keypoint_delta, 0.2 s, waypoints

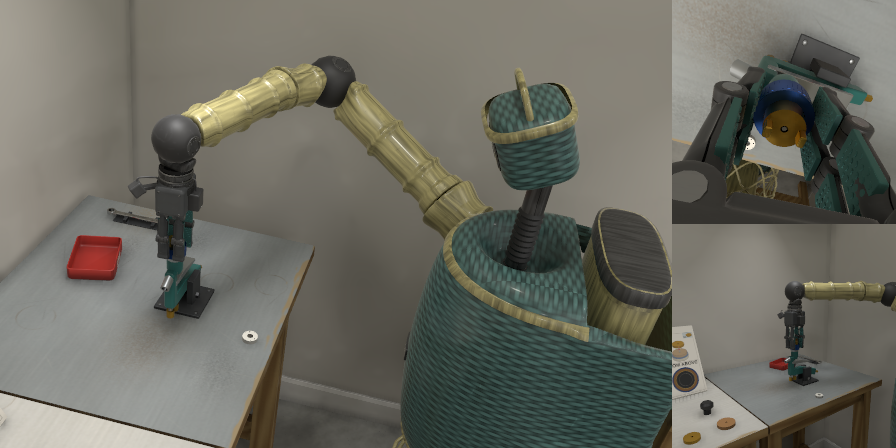R -206 846 1190, 0 100 1, 13 -1 99, 39. Camera 1033, 7 54 84, 99 -13 0

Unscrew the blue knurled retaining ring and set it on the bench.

R500495498524501511474501489
